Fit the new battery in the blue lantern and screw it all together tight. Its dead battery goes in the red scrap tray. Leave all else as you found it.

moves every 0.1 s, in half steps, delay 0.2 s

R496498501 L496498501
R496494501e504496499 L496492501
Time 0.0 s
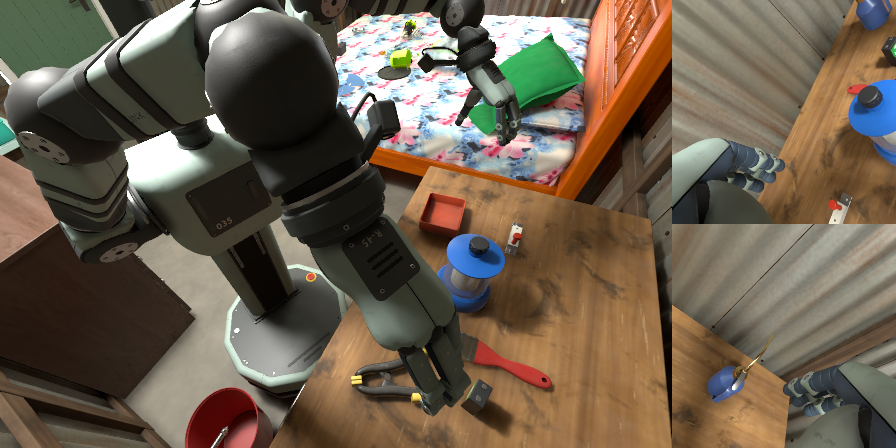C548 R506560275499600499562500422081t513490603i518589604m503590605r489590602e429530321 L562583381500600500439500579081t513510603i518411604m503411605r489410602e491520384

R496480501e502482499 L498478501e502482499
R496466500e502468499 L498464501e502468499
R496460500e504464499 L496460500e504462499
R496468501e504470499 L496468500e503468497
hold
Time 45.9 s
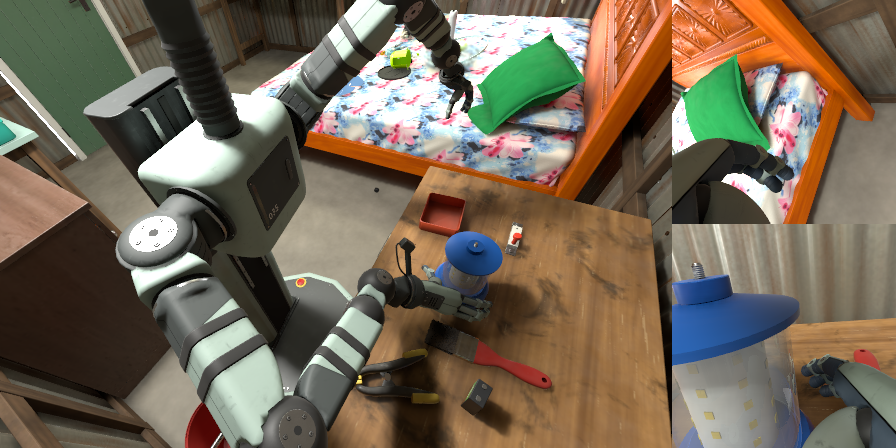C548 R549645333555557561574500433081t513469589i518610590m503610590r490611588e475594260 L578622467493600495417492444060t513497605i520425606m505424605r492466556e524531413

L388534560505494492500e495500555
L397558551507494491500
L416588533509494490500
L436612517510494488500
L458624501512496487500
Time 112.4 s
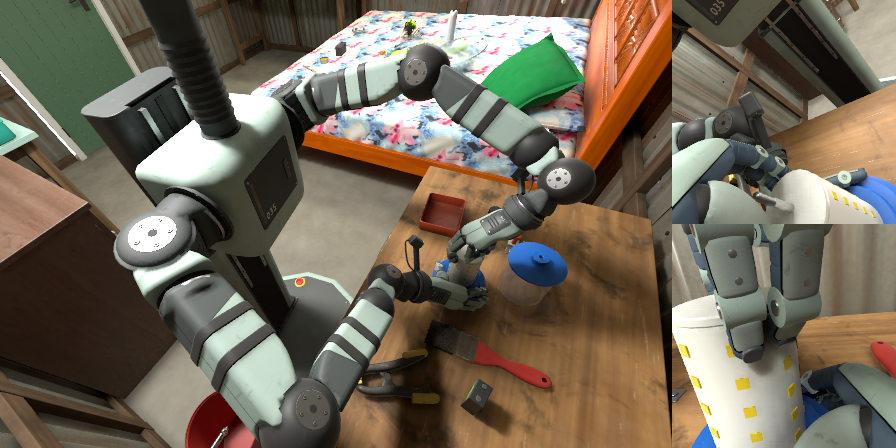C548 R554649337555557561573501432081t518478599i520587605m505591605r492591602e479597265 L554624337500600500599500514052t513492605i520427606m505428605r492466555e531556389

Lt501483498i499509500m500509499
Lt501481497i499509499m500510498r500500497
L499500503500476500500t501480497i499511499m500512498
L498500501499432498500r500500498
L498500501499400498500r500500498
Rt484527505m501481501 L496500501499388498500t501479497r500500498
L496500501499388498500e483442575
L496500500499388498500t502479497i499508500m499510499r500500498
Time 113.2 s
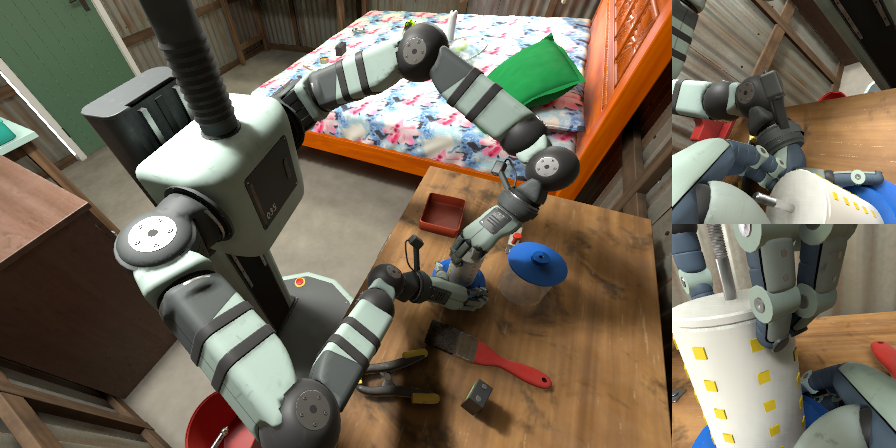C548 R554649337555557561573501432081t518479599i520587605m505592605r492591602e479597265 L554624337500600500585499553049t513491605i520429605m506430605r492466551e531549397

L497502499499388498500
L497502497499388498500
L497502497499388498500t504478496m500509498r500499498
L497502497501386497500
L497500497501386497500
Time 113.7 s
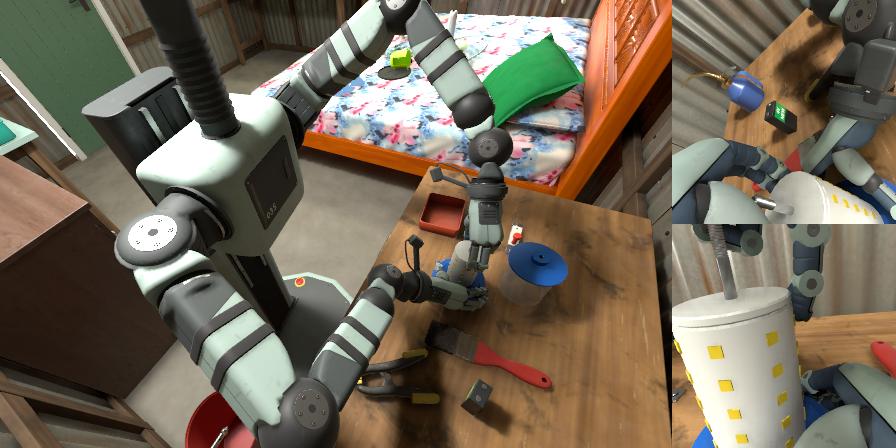C548 R554649337555557561573501432081t518478599i520587605m505591605r492591602e479598265 L553624337500600500498500600049t511492605i520430606m505431605r492466549e525535412

L497500497501388497500
L499500496499388498500t504479497r500499499
L498498494499386498500e454504387
L498498494499386498500
Rt483528505i499478503m501481501 L498496494499384498500
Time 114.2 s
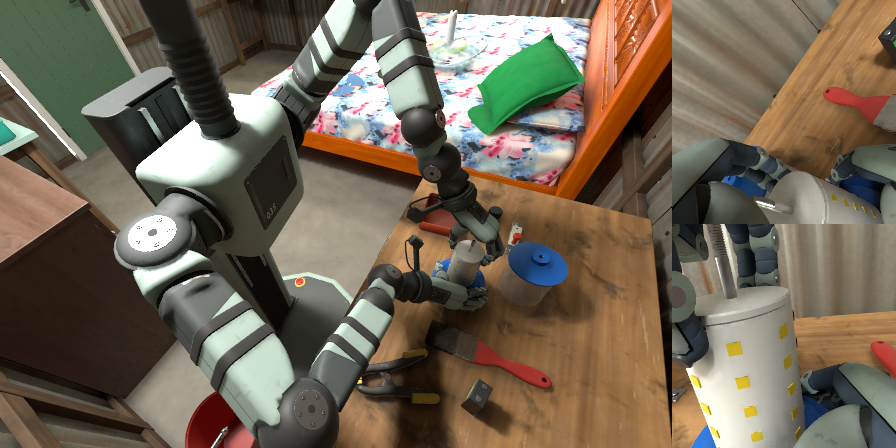C548 R554649337555557561574501432081t518478599i520587605m505591605r492591602e479598265 L553624337500600500413500550049t512491604i520430606m505430605r492465547e513526396

L498492494499410498500
L497490497502454499500
L496490501
L499492503500498500500t500479497i499509499
hold
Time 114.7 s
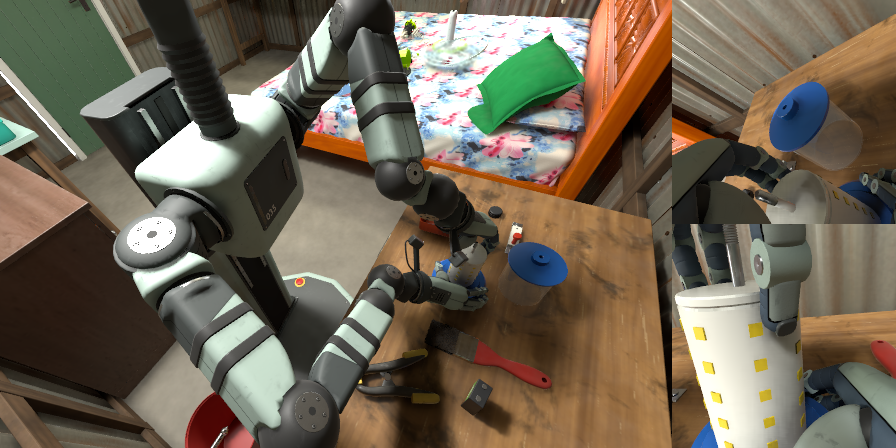C548 R554649337555556561573501432081t518478599i521586605m506591605r492591602e479598265 L553623336500600500404500471049t514491604i520429606m505430605r492464547e505531376

hold
L498500501
hold
Rt492520506i498484503m501486502r501491502 L499494503
R497508503t495507503i499495502m500495501r500497501 L499462503
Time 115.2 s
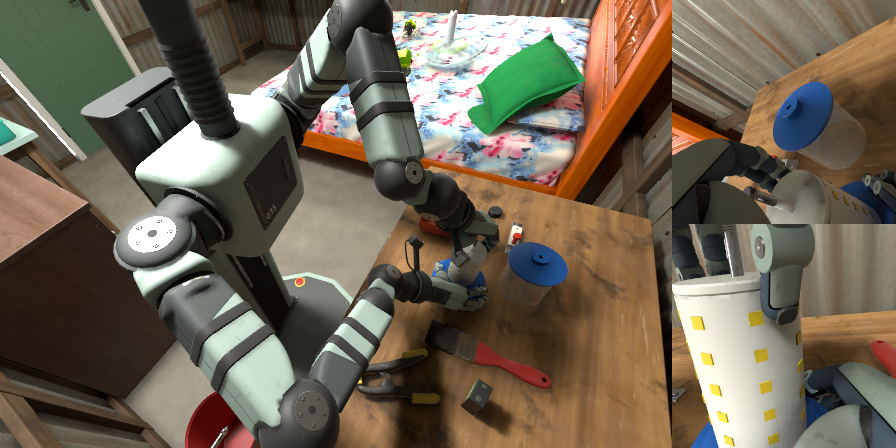C548 R554649337555557561573501432081t518478599i521586605m506591605r492591602e479598265 L553622336500600500404500471049t514491604i519429605m505430605r492464547e504531375

Rt499500500i500501500m500501500r500501500 L500432504500506500500
Rt499500500 L504434511500536500500
R497502503t498500499m500501499r500501499 L512454521501568502500t499480497i500509499
R492494495t497499499i500501499 L520474531499584503500
R480484482t497497498i500503499m500502498r500503498 L522488537499588503500
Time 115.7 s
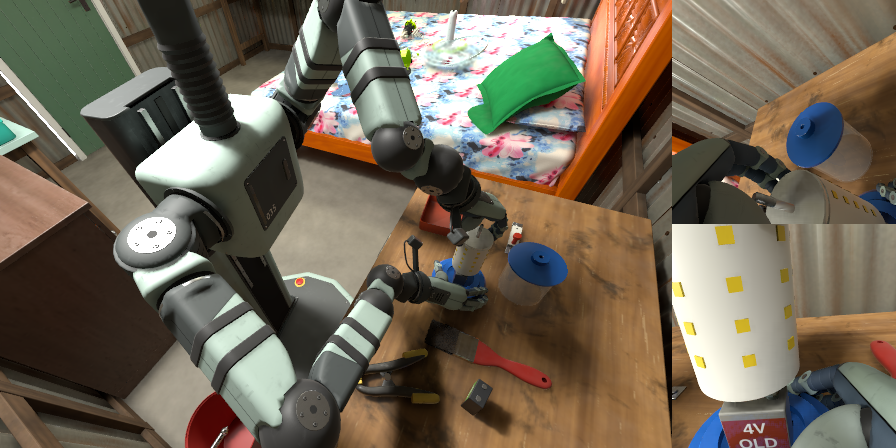C548 R553649337555557561574500432081t521477598i521588605m506594605r492593602e479598266 L553611337501600501401501488049t514491604i519429605m505430605r492464546e502525382

R469466467t496496497i499511495m499505496r499506496 L523498539501590502500
R459448458i497515491m498508494r499508495 L523502539500590500500
R462438461t497497497i497511493m498509493r498509493 L525510540498590501500
R470440471t496496495i498512491m499510492r499510493 L526516542499590503500e554548595
R484462485t497496495i499512490m499509492r499508494 L528524541501590502500e551556571
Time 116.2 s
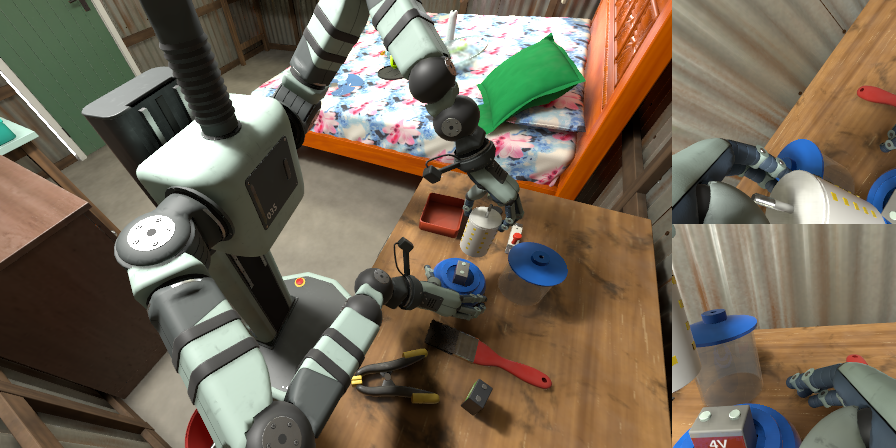C548 R546641330555558560574500432081t516473595i519597601m505600600r491599597e473593259 L560609347500600500422500563049t512491604i520429605m505430605r492464546e510521412

R495486493t498497496i500511491r499507494 L527534539500590500500e549558542
R499498498i500508493 L526546537498590501500t502481498i499508500
Rt500500499i500506494 L523556534498588501500
Ri500504495 L517570528500580500500
Ri500503495 L509576518500566500500
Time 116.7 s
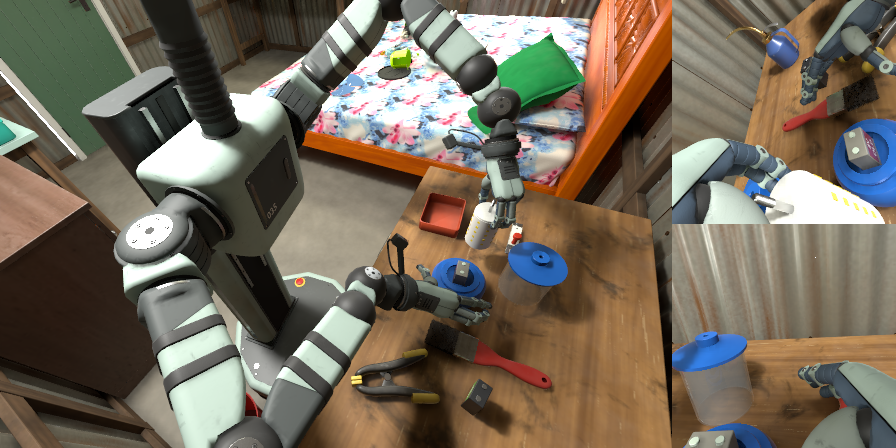C548 R544634327555558560574500432081t513469589i518609593m503611591r490610588e467588254 L568618357500600500492500600049t512491604i520429605m505430605r492464546e523534428

L503564509500540500500
L499546503500516500500
Ri500499500 L498522501
hold
L497498499
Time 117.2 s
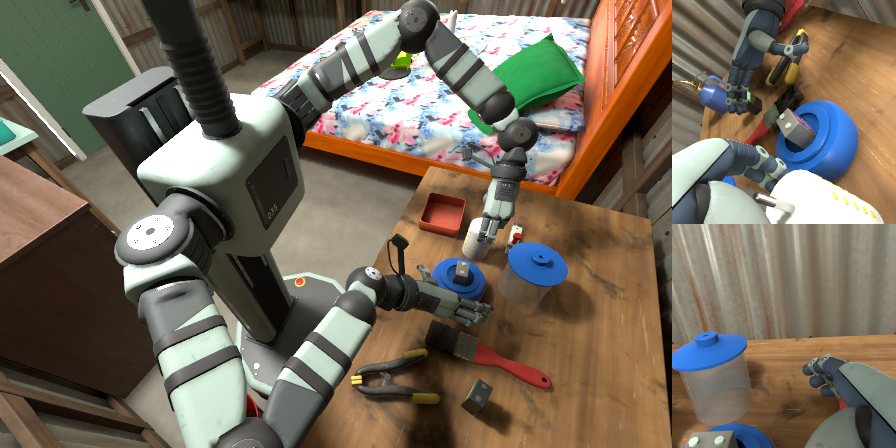C548 R544635327555558560574500432081t513469589i518612588m503611591r489611588e467588254 L570634360500600500533500595049t513491605i520429605m505430605r492464546e533548422

R498500501
hold
L498498501
R499498503
hold
hold
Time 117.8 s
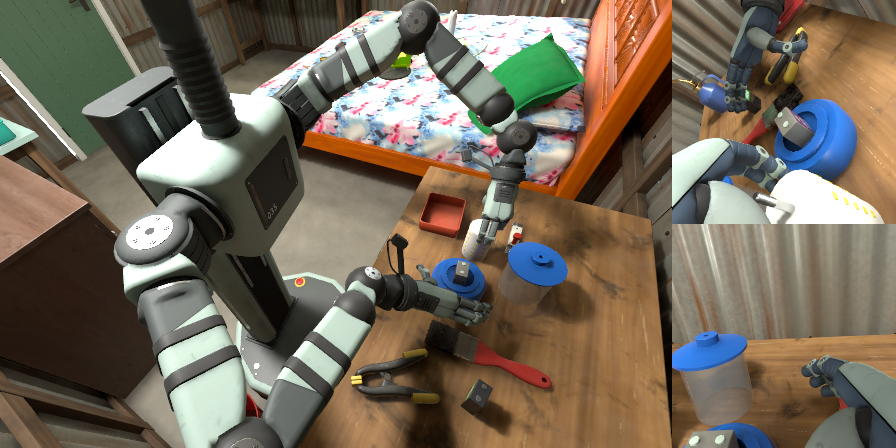C548 R544635327555558560574500432081t513469589i517610590m503611591r489611588e467588254 L570635360500600500532500595049t513491605i520429605m505430605r492464546e533548421

hold
R500488494493484505500t500503503i500496503m500496503r500497503 Lt500490499i500504500m500505499
R501476480485468512500t500507506i500492506m500493506r500493506 L498498501499496498500t500501500i500501500m500501500
R503474456474452516500t500510508i500490508m500490508r500490508 Li500499500m500499500
R503480439466440519500t500510507i500489508m500489508r500489508e460446478
R505486426459432517500t500507505i500489507m500489507r500489507e467460485 Lt500499500i500498500m500499500
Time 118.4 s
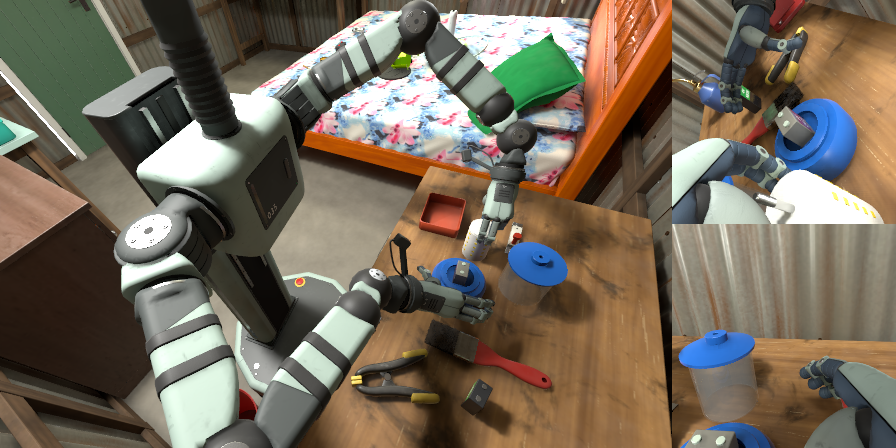C548 R544632326546563563581500441081t513471591i517606593m503607593r489608590e465583253 L570635360500600500531500595051t513492605i520429605m505430605r492464546e533548422

R505492420457428511500t500504503i500488507m500489507r500489506e486462497 L498496501t500501500m500499500
R502496418457428505500t500504502i500489505m500489504r500489504e500462504 L498476501t500505500i500495500m500495500
R500500419456428501500t500505502i500489503m500489502r500489502e512466510 L496450501500498500500t500509500i500492500m500491500r500501504
R499502422456428495500t500507504i500490502m500489501r500490501 L494430496500486500500t500507500i500494500m500493500
R498506424455428489500t500507503i500491500m500489500r500490500 L488430490500468500500i500498500r500501504
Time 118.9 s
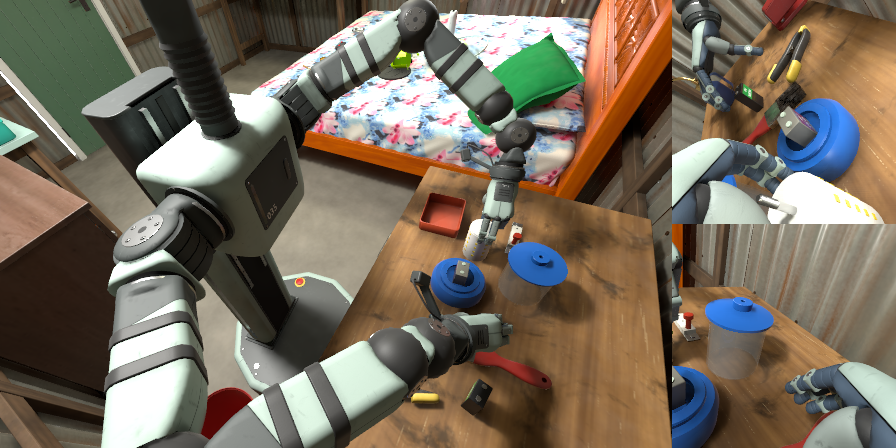C548 R544631306502587549600499498081t513483600i517590604m503591605r490591601e458571250 L570633360500600500531500595056t513495605i520426606m505427605r492464546e532547422

R497508429460430483500t500508503i500491500m500489500r500494500 L478456476500446500500r500501505
R496506437463432480500t500509502i500496500m500495500r500494500 L469488462502428499500t500499500
R497506456472444481500t500510501i500496500m500496500r500495500 L464512454502420499500t500499500r500501504
R497504474479458484500t500511500 L462522450501418497500r500500502e490482467
R498502488488478490500t500502500i500499500m500499500 L462528448499418498500
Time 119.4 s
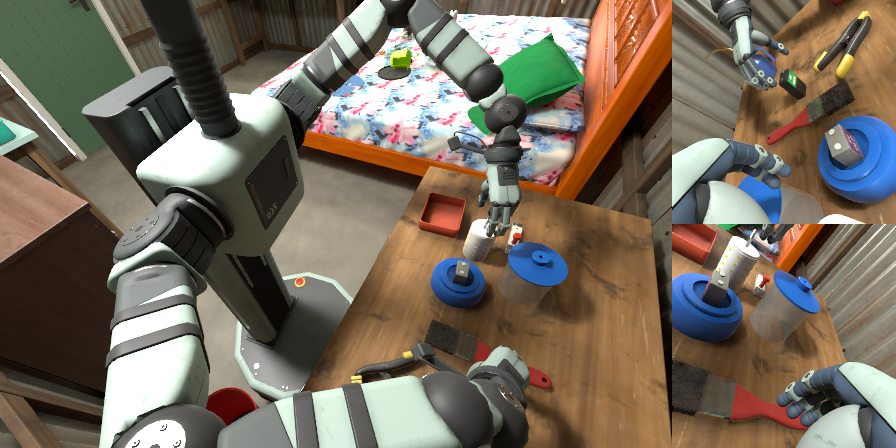C548 R544633285493599510581500558069t513494604i517575605m504574605r490577602e462564253 L566620355500600500494500600069t513502605i520420606m505420605r492466553e525536426

Rt500507501i500494500m500497500 L462530450499418498500
Rt500502500i501500500m500499500 L466530453499418498500
R496498501500500500500t500502500i501500500 L469528456499422496500
Rt500508500i500497500m500498500 L476520468499436498500
Rt500500499i500501500m500501500 L487510481499450498500
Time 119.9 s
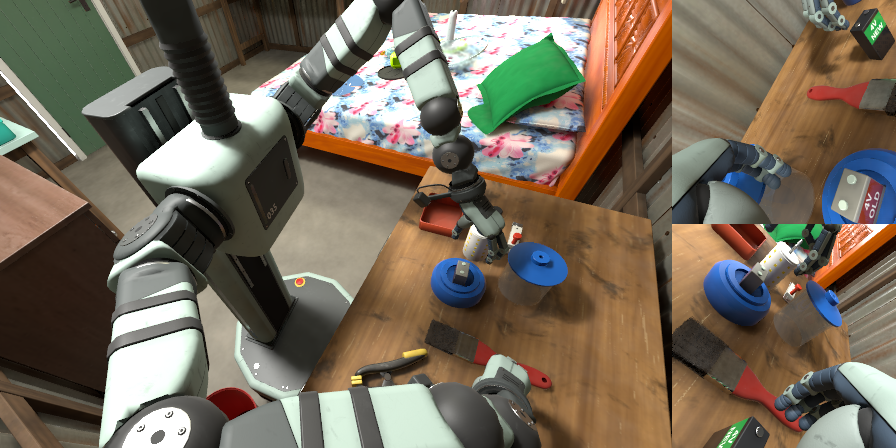C548 R544633281500600500569500573054t513504605i517570605m504572605r490574602e463562254 L557628342500600500428500569068t513501605i520420606m505420605r492466555e522531409

R500498504t500500499 L493504494499472498500
Rt500498500
L500500504500498500500
hold
hold
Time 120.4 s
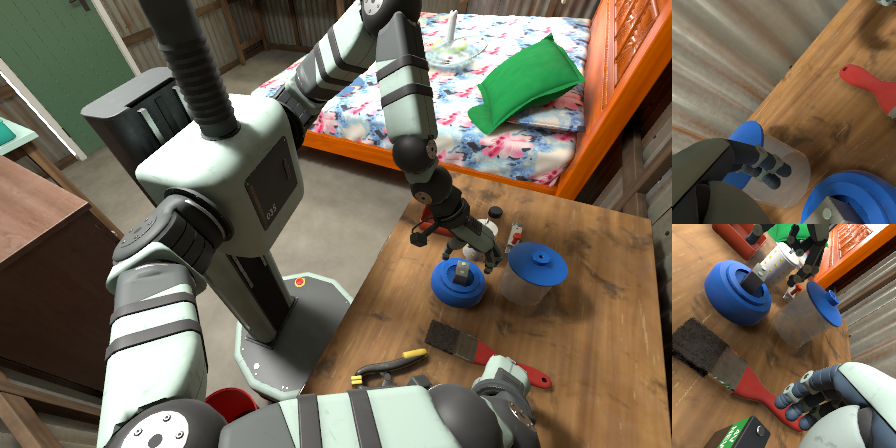C548 R544633280500600500568500573054t513506604i518572605m504572605r490574602e463562254 L553631337501600500408501539068t513501605i520420606m505420605r492466555e517532392

R499516503500498500500 L498514501t500499500i500501500m500502500
R499530503500496500500 L497530503t500496500i500504500m500506500
R501538504500494500500 L497540503t500492500i500507500m500509500
R501534504 L497536503t500490500i500510500m500510500
R497522503 L497522503t500490500i500510500m500505500
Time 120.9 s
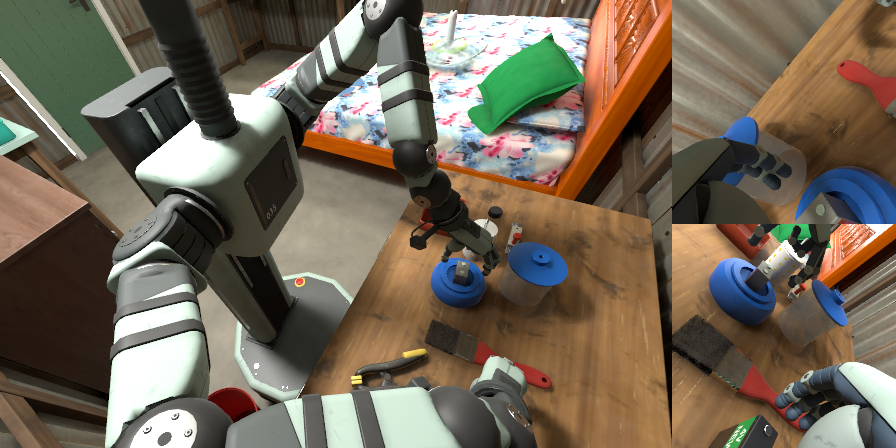C548 R543636281500600500568500574054t513506605i518572605m504572605r490574602e464564254 L553633337500600500408500538067t513500605i520421606m505421605r492466555e518534391

R497506503 Lt500497500i500504500m500505500
Lt500497500i500503500m500504500
Lt500499500m500501500
Lt500492499i500505499m500503499r500500499
Lt500499500i500501500m500501500r499500500
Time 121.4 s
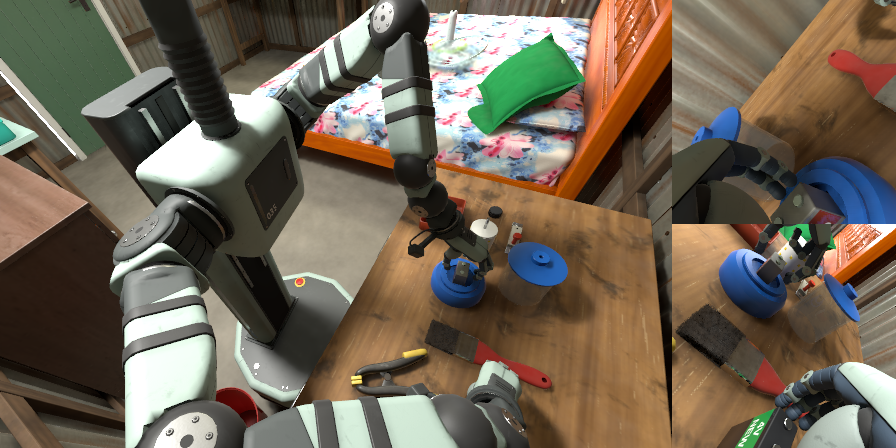C548 R544642281500600500566500575054t513506605i518572605m504572605r490574602e465566254 L553640337500600500408500538044t513490605i520432606m505433605r492466555e520537389

L496498501500502500500t500496500i500503500m500503500r499500500
L492494503500504500500t500502500i500499500m500500501r500500501
L491492503i500499500
hold
hold
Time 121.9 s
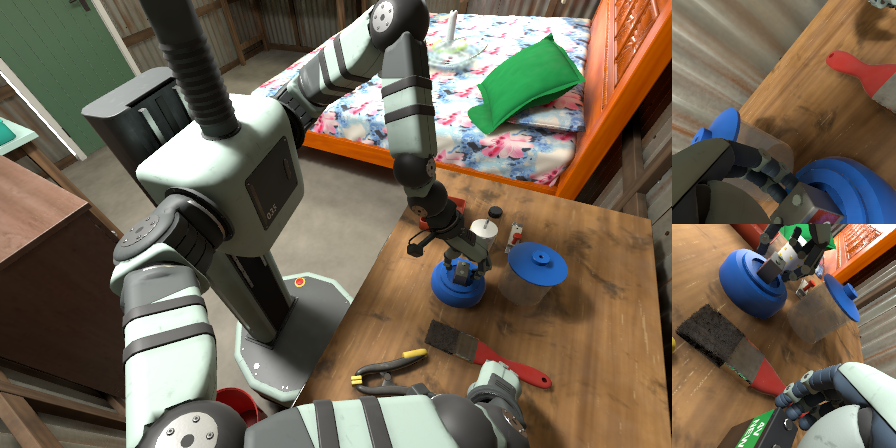C548 R544642281500600500566500575054t513506605i518572605m504572605r490574602e465566254 L552639337500600500408500540037t513485605i520436605m505436605r491466555e520536389

hold
Rt500502500i500497500m500497500r500496500 Lt500496500i500504500m500504500
Rt500504500i500495500m500495500r500495500 Lt500495500i500505500m500505500
Rm500495500r500495500 Lt500495500i500505500m500505500
Rt500503500i500495500m500495500r500495500 Lt500496500i500505500m500505500
Rt500504500i500495500m500495500r500495500 Lt500496500i500505500m500506500
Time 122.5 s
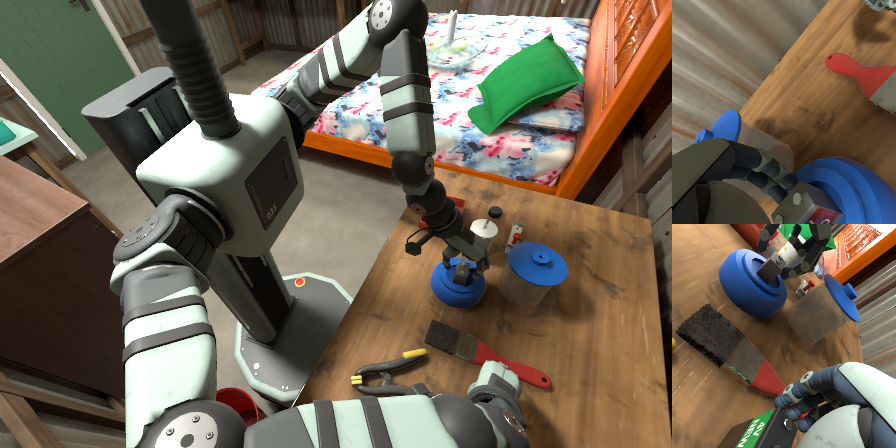C548 R544642281500600500566500575050t513508605i518570605m504570605r490571602e465566254 L552639337500600500408500540034t513484604i520438605m505438606r492466556e519536389

Ri500495500m500495500r500495500 Lt500496500i500505500m500506500
Rt500504500i500495500m500495500r500495500 Lt500496500i500500499m500500499
Rt500504500i500495500m500495500r500495500 Lt500496500i500499500m500499499
Rt500504500i500495500m500495500r500496500 Lt500496500
Rt500504499i500498499m500499499r500495500 Lt499496500
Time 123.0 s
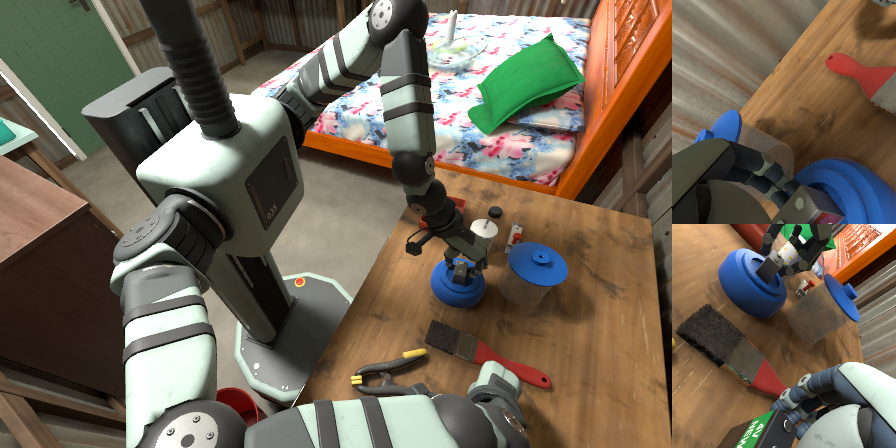C548 R544642281500600500566500575038t513512605i518563605m504563605r490564602e465566254 L552639337500600500408500540024t513479605i520443606m505443606r492466556e519536389

Rt501513498i500494499m500498499 Lt499500500i500501500
Rt501521495i499490497m500496498 Lt500493498i499505499m500505499r500500499
R499498503500498500500t501522495i499488497m500494498 Lt502485495i499509497m500508497r500500497
Rt501522495i499486497m500492498r500498500 Lt502480492i499511497m500511496
R500484506i500486497 L499490503
